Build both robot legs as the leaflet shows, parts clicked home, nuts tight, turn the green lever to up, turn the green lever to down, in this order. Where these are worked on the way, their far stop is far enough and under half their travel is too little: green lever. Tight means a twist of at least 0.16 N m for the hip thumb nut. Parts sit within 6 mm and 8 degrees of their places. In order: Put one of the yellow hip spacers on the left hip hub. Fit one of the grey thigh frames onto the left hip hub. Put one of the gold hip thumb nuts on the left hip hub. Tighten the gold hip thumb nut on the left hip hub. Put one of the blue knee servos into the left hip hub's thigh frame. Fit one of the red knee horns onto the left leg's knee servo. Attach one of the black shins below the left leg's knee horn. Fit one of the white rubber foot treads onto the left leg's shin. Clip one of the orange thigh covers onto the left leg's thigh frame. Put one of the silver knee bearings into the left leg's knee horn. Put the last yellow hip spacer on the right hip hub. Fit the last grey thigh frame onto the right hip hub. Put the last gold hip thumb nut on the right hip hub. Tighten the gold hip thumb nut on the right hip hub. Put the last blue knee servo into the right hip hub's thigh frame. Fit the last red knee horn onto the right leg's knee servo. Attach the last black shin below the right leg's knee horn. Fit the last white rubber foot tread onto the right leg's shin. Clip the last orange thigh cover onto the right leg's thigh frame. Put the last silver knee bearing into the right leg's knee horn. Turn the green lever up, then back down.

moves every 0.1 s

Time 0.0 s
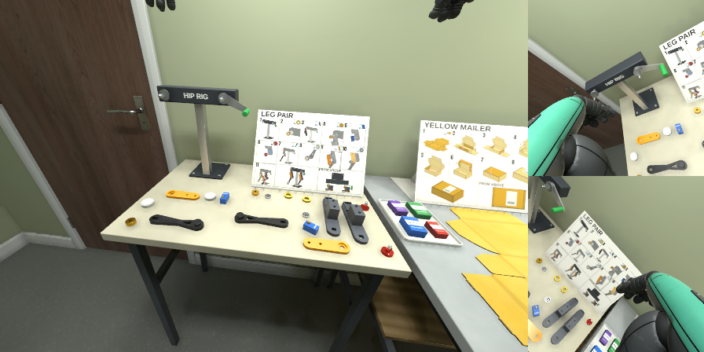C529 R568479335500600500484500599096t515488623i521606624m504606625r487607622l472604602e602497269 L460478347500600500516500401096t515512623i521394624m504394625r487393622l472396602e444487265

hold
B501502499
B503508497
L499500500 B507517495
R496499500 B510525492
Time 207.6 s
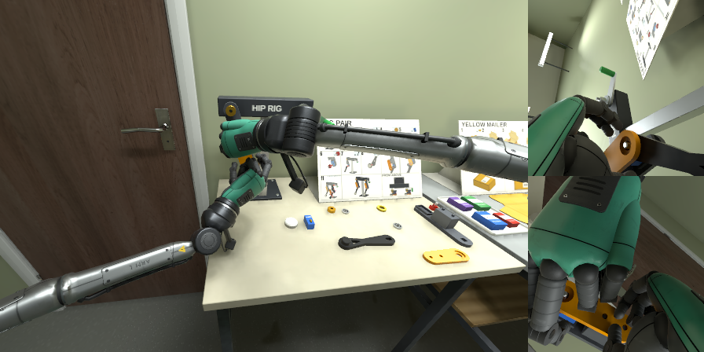C529 R487542372490515598406530485000t518536607i518559608m506543574r490540566l479539560e591523295 L491556371482467593404528491052t516487625i524420626m506420625r490459562l479460556e410568273

Lr500499503l500500503
Lt499500500r500500502l500500502
Lr500500502l500500502
Rt500498501 L500501500
Ri500501500 Lr500501501
L500500500r500501501
L500500497499500500500
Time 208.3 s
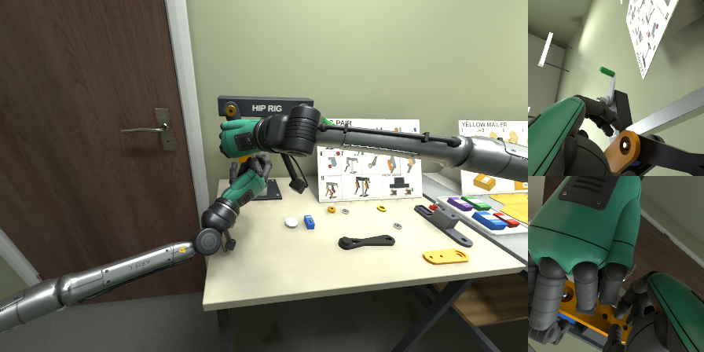C529 R487542373490515598406530485000t518536606i518559608m506543574r490540566l479539560e591523295 L491556371482467593404528491053t515487625i524420626m506420625r490459565l478461559e410568273

L500500492498500499500
R499500503 L497500486496500499500
R498500504t499498501 L493500482495500499500
R497501506 L487501480495499499500
R496501508 L481503479495499499500
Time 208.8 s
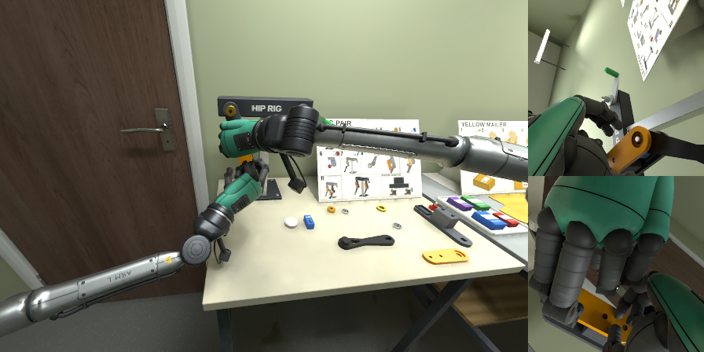C529 R487542373490515598406530485001t518535605i519558607m506543574r490540566l479539560e590523295 L488556363481474595405529488053t515487625i524420626m506420625r490460566l479461559e403568269

R496501510t499499501i499501501 L470505472492500501500e467489474
R496501512t499500501 L458506463488499502500e457480462
Ri499502502 L452506458483499505500e454468452
R497501511t499500501 L452506458477499510500
Ri499503503 L460506465476500513500
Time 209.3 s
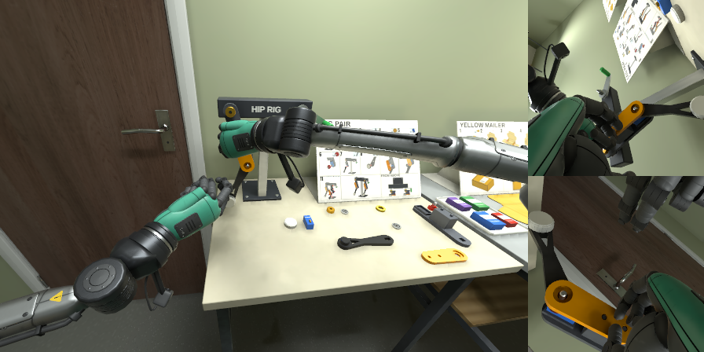C529 R486542374490515598406530485000t518535604i519557606m506543574r490540566l479539560e589523296 L467560343480498598403516481052t515487625i524420626m506420625r490460566l479461559e382555247

L472504475478502513500
Rt498500502i498504504 L478503481479502513500
Ri498505505 L482502484480503513500
L485502487481505512500
Ri498506505 L487501490481506512500
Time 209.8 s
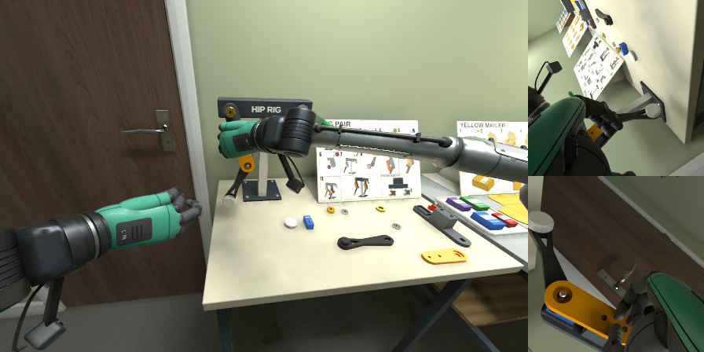C529 R486542374489515598406529485000t518536604i519556606m506543574r490540566l479539560e589523296 L456562330482529594402486486052t515487625i524420626m506420625r490460566l479461559e375538232

Rt498500502 L487501491481506513500
Rt498500503i498507506 L488501491479509515500
Rt497500503 L490501490477512516500
Ri497508506 L492500491477514515500e507481515
Rt497499503 L493500493479514514500e508481518
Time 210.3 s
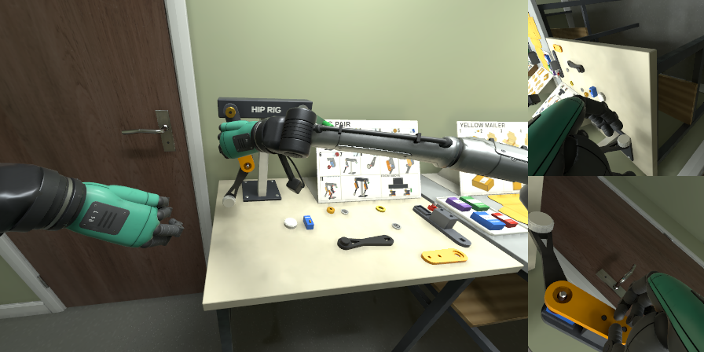C528 R486542374489515598406529485000t518536605i519557607m506543574r490540566l479539560e589524296 L451563322487558580410459515052t515487625i524420626m506419625r490460566l479461559e376530234

Ri497509506 L495500496483512511500
L496501500488508507500
Ri497510506 L497500503494504504500
R497501512
Rt497498503 L498502503
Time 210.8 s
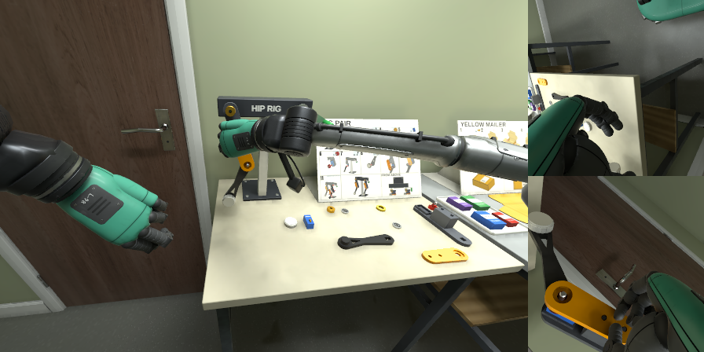C529 R486542374489515598406529485000t518536605i519557607m506543574r490540566l479539560e589523296 L450563319489570571419453535052t515487625i524420626m506419625r490460566l479461559e379525240

Ri497511506
Rt497497503i497512506
R498501510t496491504i496519505
R498500508t496485504i495526504
R499499505t495476503i495533501
R502498503t495474502i495531498
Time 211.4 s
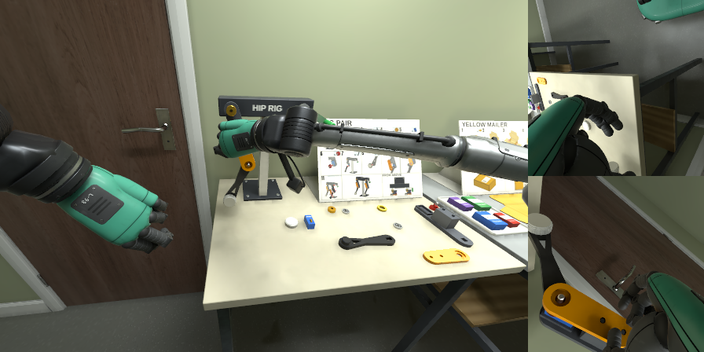C529 R486542373489515598406530485019t516528605i515581611m506543574r490540566l479539560e590523295 L450563319489570570419453534052t515487625i524420626m506420625r490460566l479461559e379525239

R504498500t494475502i500502497
R505498499t497482500i502489499
R506500491497500501500t502501499i502486500
R513502482492501503500t504509499
R525506482484502506500t504510498
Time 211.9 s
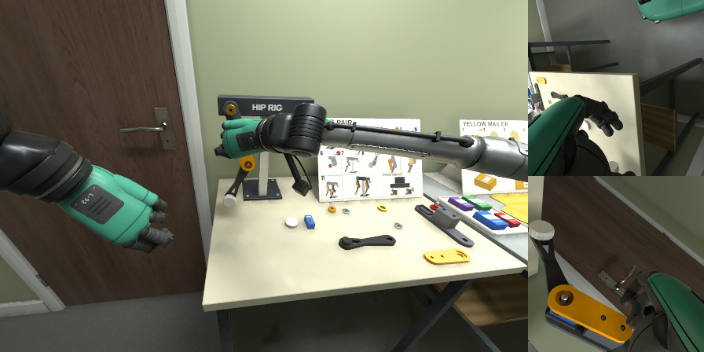C529 R489542368490520597405527485036t514510608i516579608m506543574r490540566l479539560e594523292 L450563319489570570419453534052t515487625i524420626m506419625r490460566l479461559e379525238

R539510487476504510500
R549514493471506512500
R554517498470508512500
R556518502470509510500e525509479
R557520504471510509500
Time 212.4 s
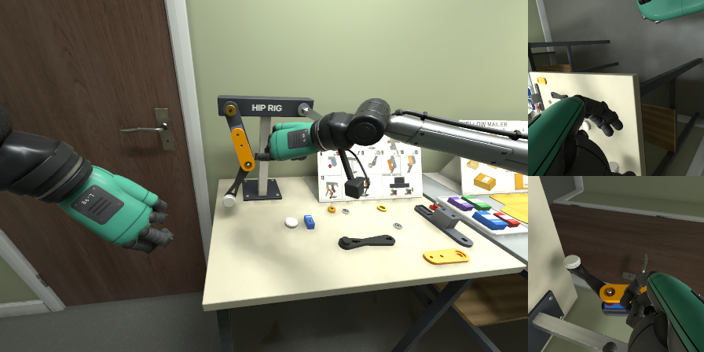C529 R515552364493563577401501490030t516516607i516578608m506543574r490540566l479539560e609527281 L450563319489570570419453534052t515487625i524420626m506419625r490460566l479461559e379525238

R558520505472511508500
R558522506473512506500
R558522508475512505500
R557522508476512504500e505504495
R556523508477511502500e501501499
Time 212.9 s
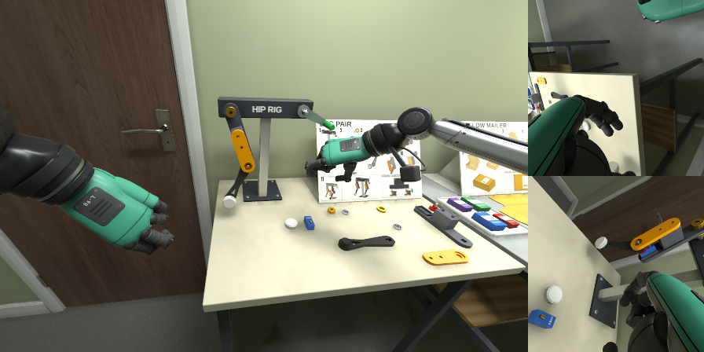C529 R546565366496592540402489514030t516516607i516578608m506543574r490540566l479539560e615532275 L450564319489570570419453534052t515487625i524420626m506420625r490460566l479461559e379525239

R556523508478511501500
R556524508480511500500
R556524507482511499500
R556525506485509498500
R555526505489506498500e492503511
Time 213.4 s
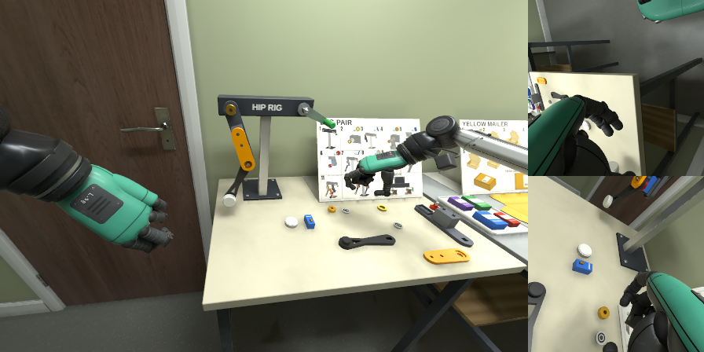C529 R577577368499600506407497536030t516516607i516578608m506543574r490540566l479539560e613534278 L450563319489570570419453534052t515487625i524420626m506419625r490460566l479461559e379525238

R555528504494503499500e493505509
R554528502
R549529497
R540526495
R527520493500501499500
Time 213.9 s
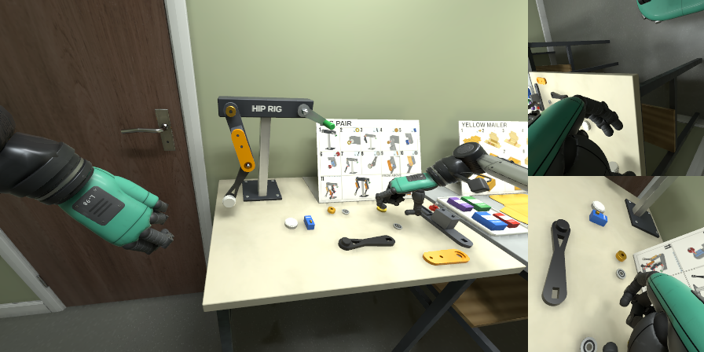C529 R604593368499600500408499538030t516516607i516578608m506543574r490540566l479539560e611540281 L450564319489570570419453534052t515487625i524420626m506419625r490460566l479461559e379525239

R514514492
R506507494500500499500
hold
hold
R500501500
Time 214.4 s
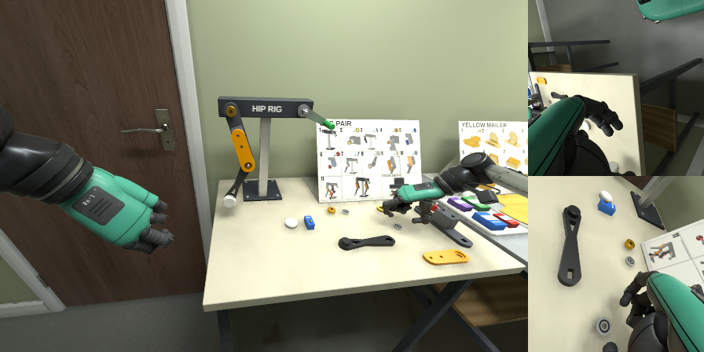C529 R608597366500600500408500539030t516516607i516578608m506543574r490540566l479539560e612541280 L450563319489570570419453534052t515487625i524420626m506419625r490460566l479461559e379525239

R499506500t501505500i500495500
R499511500
R499514500i501495500
R499513500t500503499i500497499m500500499r500500499l500500499
R500508500t500499500i500499500m500501500r500500499
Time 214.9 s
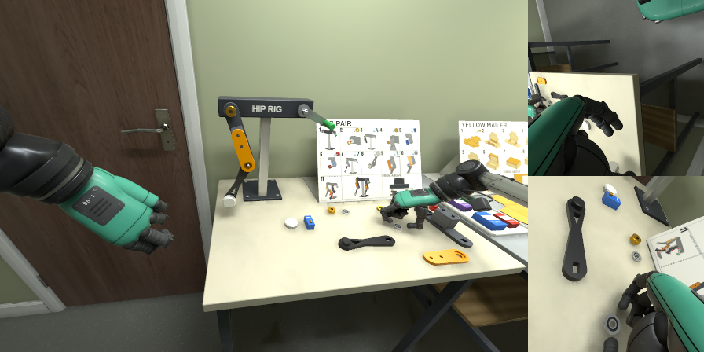C529 R608603366500600500408500539022t516521607i517572607m506543574r490540566l479539560e612543280 L450564319489570570419453534052t515487625i524420626m506420625r490460566l479461559e379525239

Rt500500499i500497499m500500499
Rt500505499i501492498m500500497r500500498l500500498
Rt500501500i500499500m500500501r500500501l500500501
Ri499504501m500500501r500500501
R500502500m500500502
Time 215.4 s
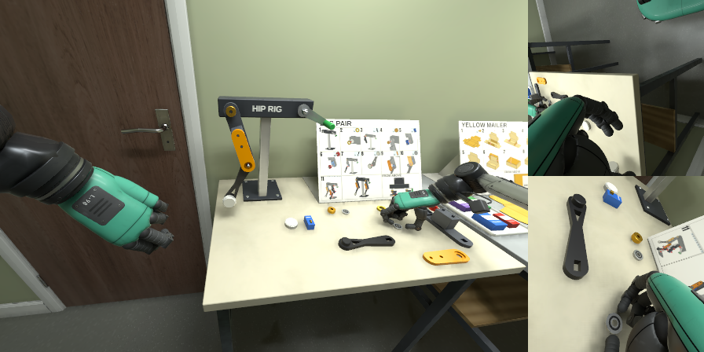C529 R608604366500600500408500539019t516523606i517570607m506544574r490540566l478539559e611544281 L450563319489570570419453534052t515487625i524420626m506419625r490460566l479461559e379525239

R500504500
R500505500t500499500
R500505500
R500505499
R500499499i500500501
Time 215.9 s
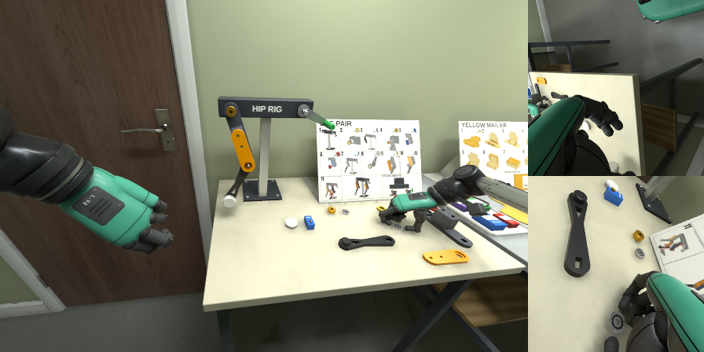C529 R608605366500600501408500539022t516521606i517572607m506543574r490540566l478539560e611545281 L450563320489570570419453534052t515487625i524420626m506419625r490460566l479461559e379525239

hold
hold
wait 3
R500499499
R500497499
R500497500
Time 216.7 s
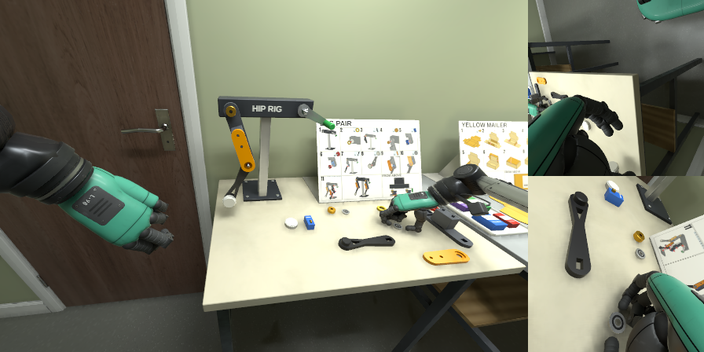C529 R608605366500600500408500539022t516521606i517572608m506543574r490540566l478539560e612544280 L450563319489570570419453534052t515487625i524420626m506420625r490460566l479461559e379525239

hold
hold
Rt500503500i500497500
R501499501t501505500i501495500
Ri501495500
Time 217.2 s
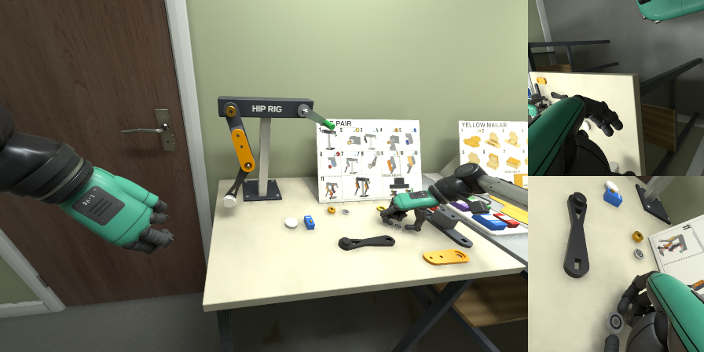C529 R608604366500600500408500539017t517525606i517569608m506543574r490540566l478539560e611544281 L450563319489570570419453534052t515487625i524420626m506420625r490460566l479461559e379525239

Ri501495500
Rt500502500i500495500
Ri500495500
Rt500502500i500495500
Rt501503500i501495500
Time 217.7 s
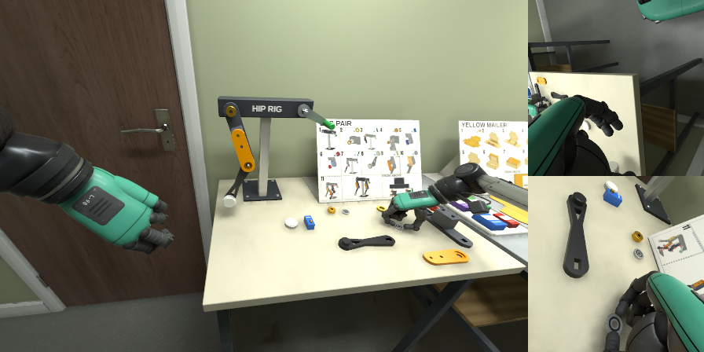C529 R608604366500600500408500539011t517527607i518563608m506543574r490540566l478539560e611544281 L450563319489570570419453534052t515487625i524420626m506419625r490460566l479461559e379525239

Rt500501500i500498499
Rt500505498i501494497m500500498r500500498l501500498
Rt501509495i502491494m500500497r500500497
Rt501510495i502490494m500500497l501500497
Ri502489494m500500497r500500497l501500497
Rm500500497r500500497
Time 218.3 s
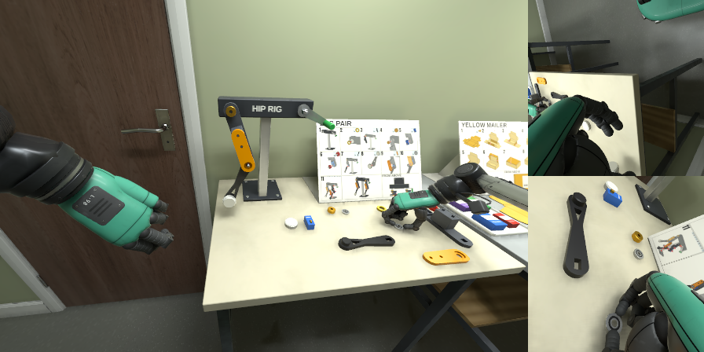C529 R608604366500600500408500539010t518529607i518563608m506544570r490540562l479539556e611544281 L450564319489570570419453534052t515487625i524420626m506419625r490460566l479461559e379525239

Rm500500497r500500497l500500498
Rm500500497r500500497l500500498
R499500501
R495498504502498500500m500500497r500501497l500501498
R488495508505496501500
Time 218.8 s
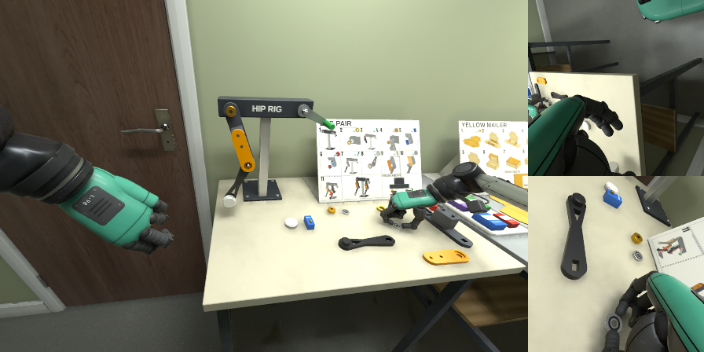C529 R606604368500600502407499537010t518529607i518563608m506544566r491540558l479540553e611544281 L450563319489570570419453534052t515487625i524420626m506419625r490460566l479461559e379525239

R473489509512490501500m500500497l500501498
R457483506520484500500
R447478501524482499500m500501498r499501499l500501499
R442477498524483499500
R440478496524483497500e511495484
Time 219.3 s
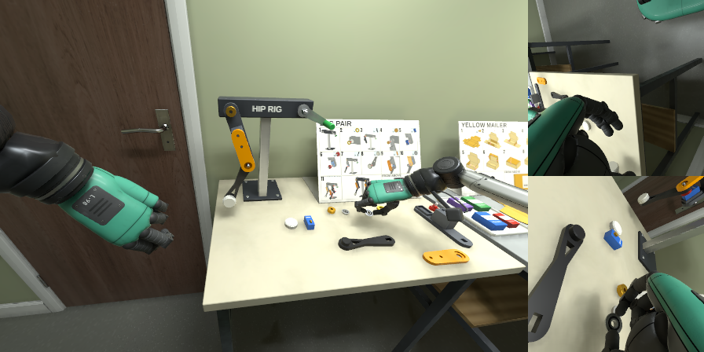C529 R580594371496592539401493507010t518529607i518563608m506545563r490541557l478541551e617543273 L450563320489570570419453534052t515487625i524420626m506419625r490460566l479461559e379525239

R440479495523484496500m500501500r500502499l500501499e507494490
R440479494523485495500
R440480493523486494500
R440478493523487493500
R440479493522488492500
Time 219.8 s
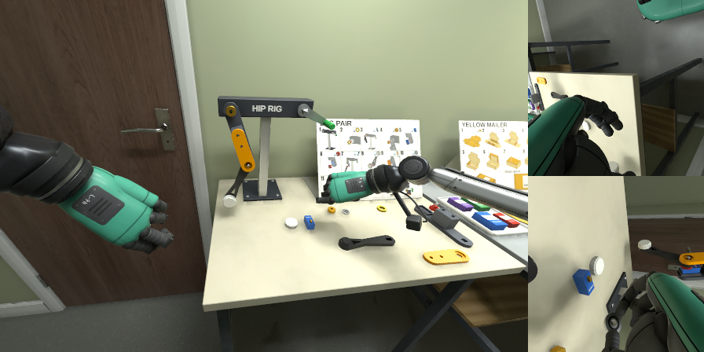C529 R548582369491569572402508480010t518529607i518563608m506545563r490543556l478542551e619541270 L450563319489570570419453534052t515487625i524420626m506420625r490460566l479461559e379525239

R439479493522489491500e491493514
R440479492523490490500e489490516
R440479492524491489500
R440480492524492488500
R441480492525493486500
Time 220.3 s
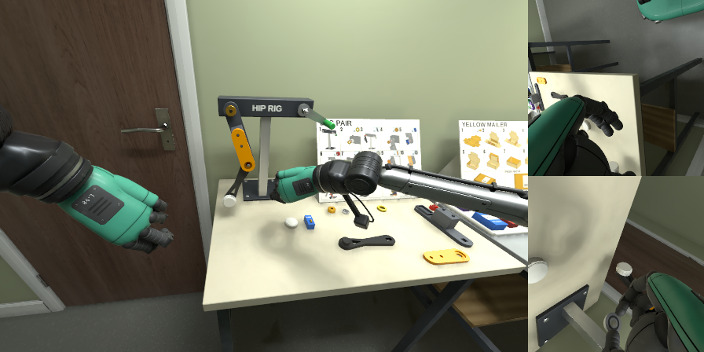C529 R515569366488534593412539474010t518529607i518563608m506545563r490543556l478542551e612537280 L450563319489570570419453534052t515487625i524420626m506419625r490460566l479461559e379525239

R443480493525494486500
R451482495524496487500
R462484497521498488500
R476487499515500492500
R488492500508500496500
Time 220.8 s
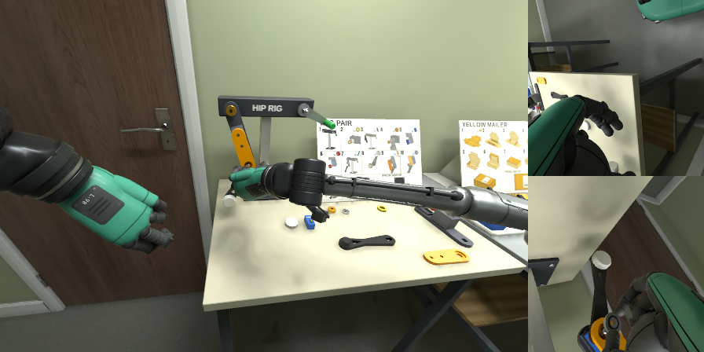C529 R494560364487502599423563488010t518529607i518563608m506545563r490543556l478542551e597537293 L450563319489570570419453534052t515487625i524420626m506419625r490460566l479461559e380525239

R496496500
hold
R500500500
hold
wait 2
R499498507501498500500
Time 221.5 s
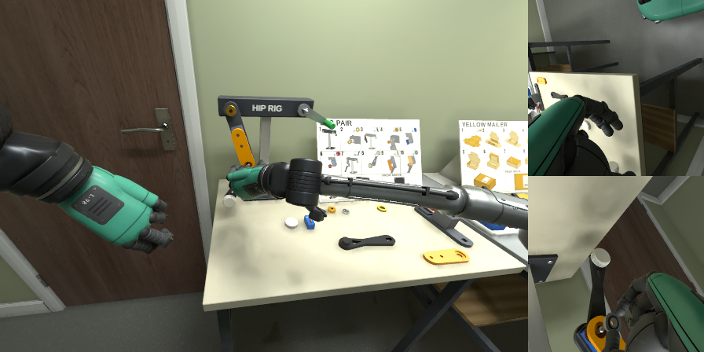C529 R493559365486501599424564489010t518529607i518563608m506545563r490543556l478542551e596537294 L450563319489570570419453534052t515487625i524420626m506420625r490460566l479461559e379525239

R497497514501497500500e496494502
R497498514
R498499509
R500500505t499509495
hold
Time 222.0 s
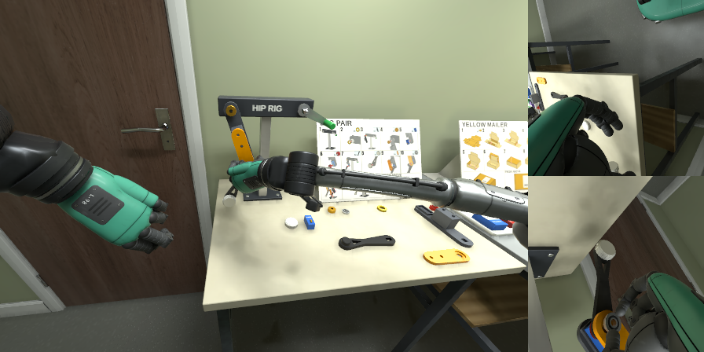C529 R492558370484500599424564488010t517529607i518563608m506545563r490543556l478542551e594535295 L450563319489570570419453534052t515487625i524420626m506419625r490460566l479461559e379525239

hold
hold
hold
R499500500500499500500
R499500501
R499500502
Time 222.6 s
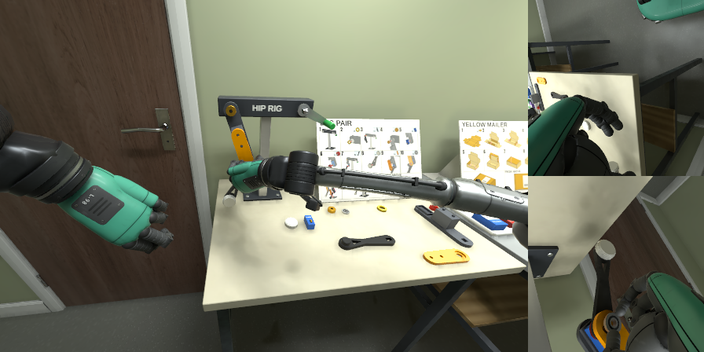C529 R492559371483500599424564487010t517529607i518563608m506545563r490543556l478542551e594535295 L450563319489570570419453534052t515487625i524420626m506420625r490460566l479461559e379525239

R500500503
R500500503
R500500502
R500500503
R500500503
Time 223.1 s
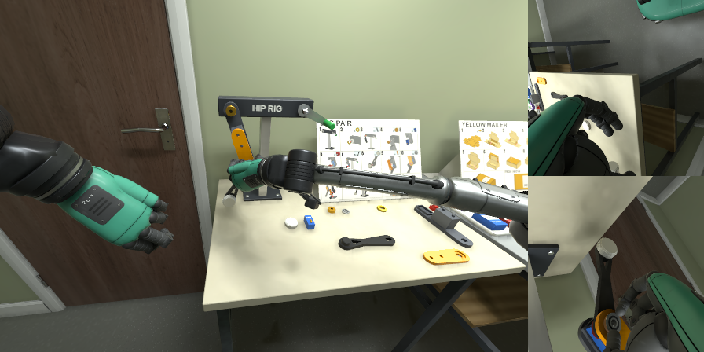C529 R491559372483500599424564487010t517529607i518563608m506545563r490543556l478542551e593535295 L450563319489570570419453534052t515487625i524420626m506419625r490460566l479461559e379525239

R500500503
R500500503
R500500504
R500500505
R500500500
hold
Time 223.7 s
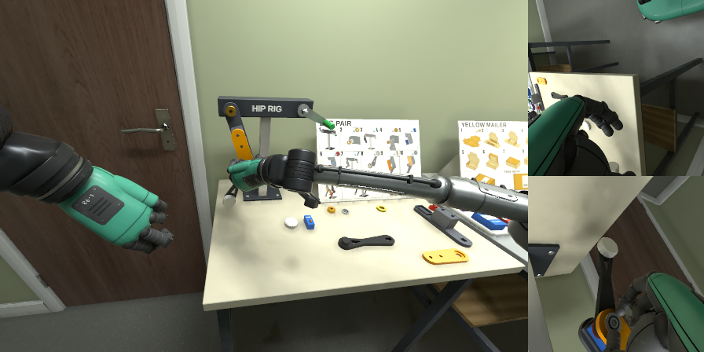C529 R491559373483500599424564487010t517529607i518563608m506545563r490543556l478542551e593535296 L450563319489570570419453534052t515487625i524420626m506420625r490460566l479461559e379525239

R500500501
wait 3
R500500503t501511494i502487494
R500500504t501515492i503484492
R499500506
R499500508
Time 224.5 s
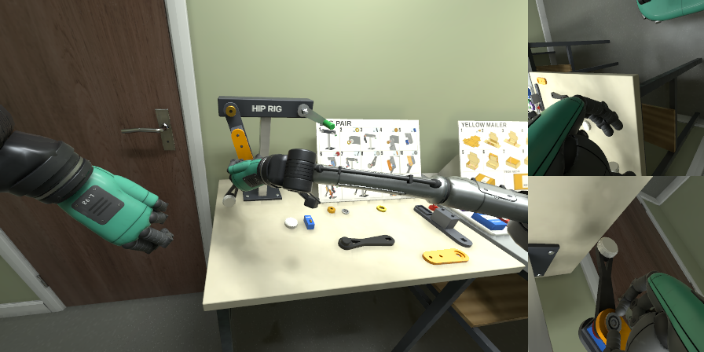C529 R491559373483500598424564487010t517529607i518563608m506545563r490543556l478542551e593535296 L450563319489570570419453534052t515487625i524420626m506420625r490460566l479461559e379525239

R499500509
R499500511
R499500513
R499500513t502515493i503483491
R499500513
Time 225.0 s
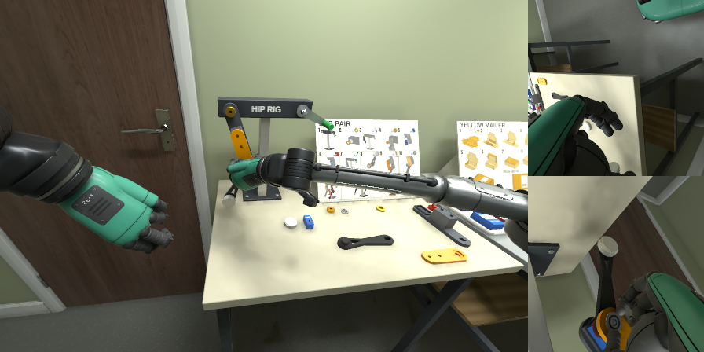C529 R491559374482500598424564486010t517529606i518564607m506545563r490543556l478542551e592535297 L450563320489570571419453534052t515487625i524420626m506419625r490460566l479461559e379525240

hold
hold
hold
R500501509t500508497i500491496
R500501506t500500501i500499500
R500500502t500499500i500501500
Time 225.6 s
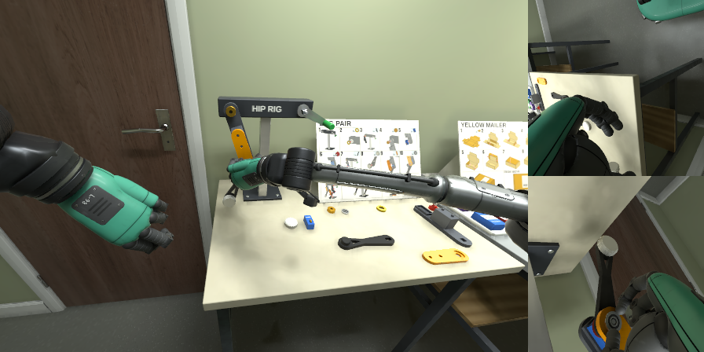C529 R491558374483500598424564487011t518529606i519564607m506545563r490543556l478542551e592535296 L450563319489570570419453534052t515487625i524420626m506419625r490460566l479461559e379525239

R500499499500499500500t500498500
R500499496t500497500i500503501
R502499493499500501500t500496500i500503500
R511501492494500506500t499491501i499509500m500499504r500498504l500499503
R522503495488501511500i498509500m500498507r500499503
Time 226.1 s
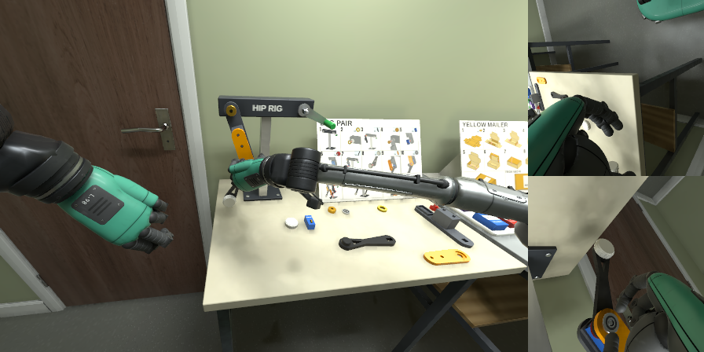C529 R493558371482503598422560484018t518524606i519569607m506545564r490543557l478542551e596535294 L450563319489570570419453534052t515487625i524420626m506419625r490460566l479461559e380525239

R537505500480503518500m500498507r500498507l501498506
R549507503474504523500t499498500i498503500m500500506l500499503
R558509507473507525500m500500505r500500504l500500503
R561510510473510524500r500500502l500500502
R562512512473512523500r500500502
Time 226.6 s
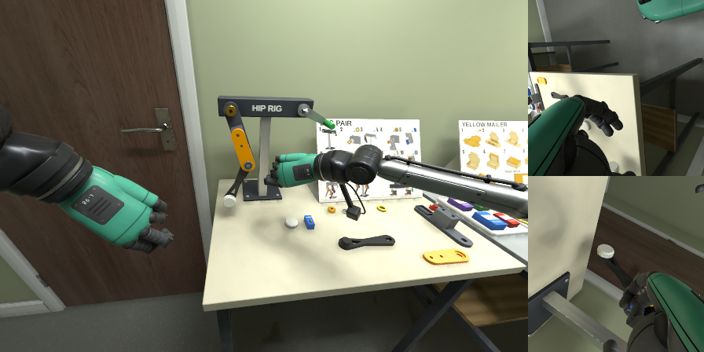C529 R519564372484540590404515477027t516518606i516576607m506543574r490541564l478540557e612537280 L450563319489570570419453534052t515487625i524420626m506419625r490460566l479461559e379525239

R562513512474514522500
R562514512474516520500l501500501e514506481
R562514512475517518500r500499501e510502485
R561514512476519516500e507501489
R560515513476521514500l500499501
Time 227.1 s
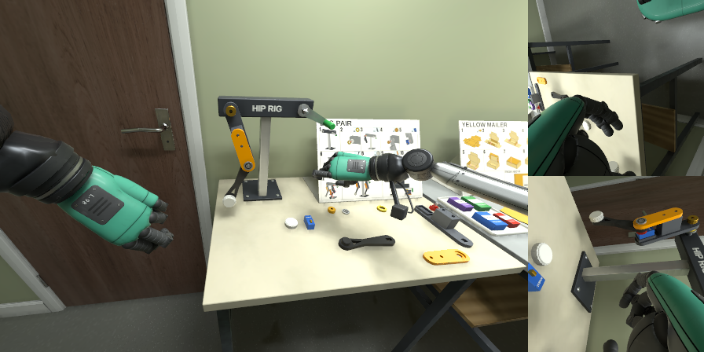C529 R553573378488573567404475510027t516518606i516576607m506543574r490540566l479540559e619541270 L450563319489570570419453534052t515487625i524420626m506420625r490460566l479461559e379525239

R560516513476522513500
R560517514476523512500
R559519514476525509500
R558520514476527507500e492495512
R557522514477529504500e489493516
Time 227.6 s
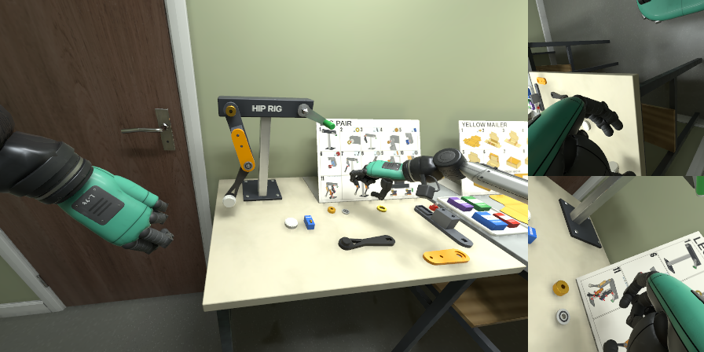C529 R586584384493595532427474563027t516518606i516576607m506543574r490540566l478539559e617541273 L450563319489570570419453534052t515487625i524420626m506419625r490460566l479461559e379525239

R553523514478529502500e484495522
R542523512480526500500e480498525
R530520509484521498500e479498524
R518517505490513497500
R509513502496505498500
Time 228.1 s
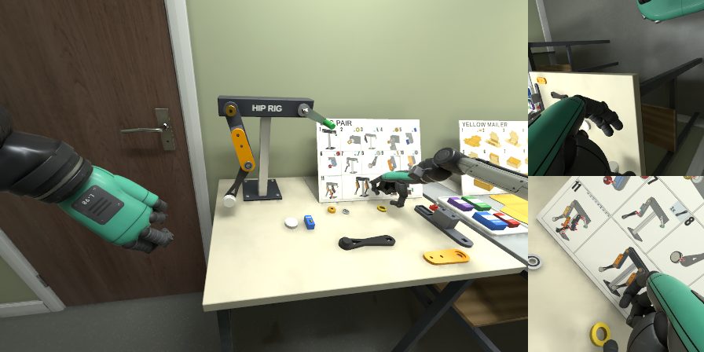C529 R606596388499600501461499592027t516518606i516576607m506543574r490540566l478539559e608539284 L450563319489570570419453534052t515487625i524420626m506419625r490460566l479461559e379525238

R503508501
hold
hold
hold
R500505497
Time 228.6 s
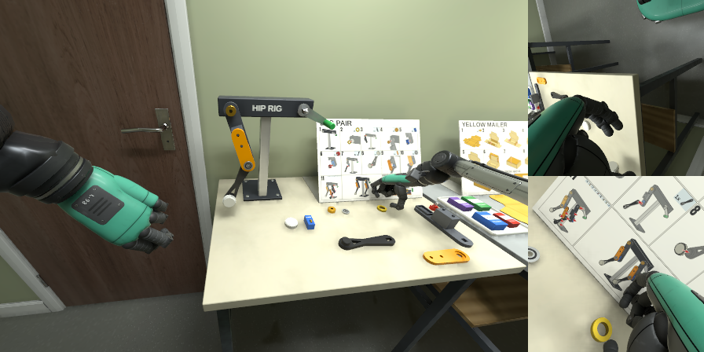C529 R607598389500600500461500592027t516518606i516576607m506543574r490540566l478539559e607540285 L450563319489570570419453534052t515487625i524420626m506420625r490460566l479461559e379525239

R500511496500500499500
R500513497
R499512499
R499507500
hold
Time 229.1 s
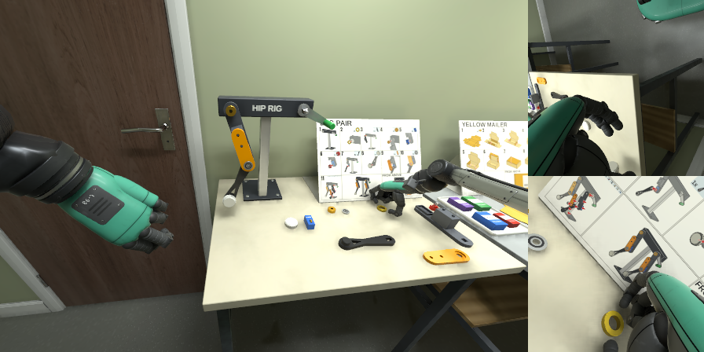C529 R607604387501600500461500592027t516518606i516576607m506543574r490540566l478539559e608542284 L450563319489570570419453534052t515487625i524420626m506419625r490460566l479461559e379525238

hold
hold
R500501499
R500503500
R501505500
R500505500
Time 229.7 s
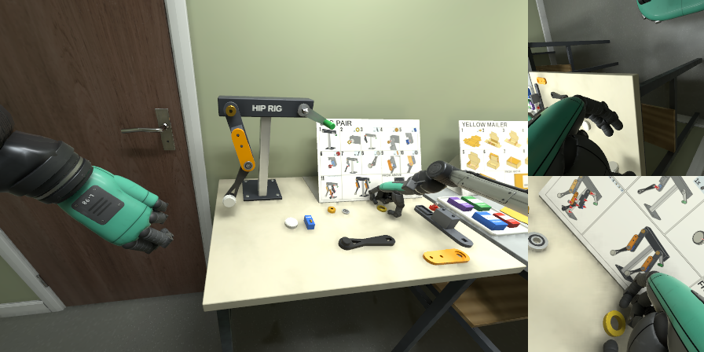C529 R607605387501600500461500592027t516518606i516576607m506543574r490540566l478539559e608543284 L450563319489570570419453534052t515487625i524420626m506419625r490460566l479461559e379525239

R500505500
R500499500
hold
R500500500
hold
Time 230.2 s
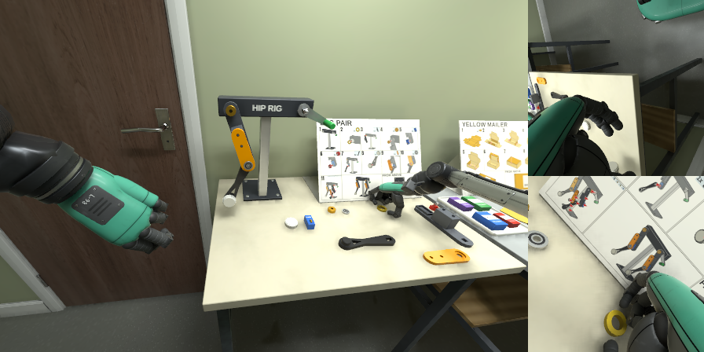C529 R607605387501600500461500592027t516518606i516576607m506543574r490540566l478539559e608543284 L450563319489570570419453534052t515487625i524420626m506419625r490460566l479461559e379525238

hold
hold
Rt500502500i500498500
Rt500505500i500495500
hold
Rt501503500i501495500
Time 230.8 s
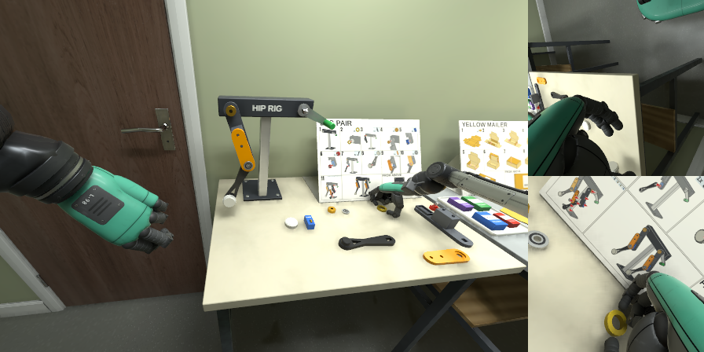C529 R607605387501600500461500592021t516522606i517572607m506543574r490540566l478539559e608543284 L450563319489570570419453534052t515487625i524420626m506419625r490460566l479461559e379525239

Ri501496500
Ri500496500
Rt500503500i500496500
Rt500504500i500496500
R500500500t500501500i500500501
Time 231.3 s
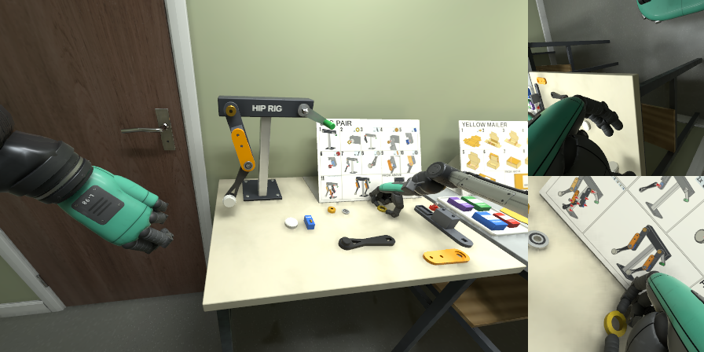C529 R607605387501600500461500592016t517525607i517567608m506543574r490540566l478539559e608543284 L450563319489570570419453534052t515487625i524420626m506419625r490460566l479461559e379525239

Rt500503499i500497499m500500499r500501499
R500501500t500507498i501493497m500500497r500500497l501500497
Rt501510496i502490495
Rm500500497r500500497
Rt501511497i502489496m500500497r500500497l501501497
Rm500500497r500500497
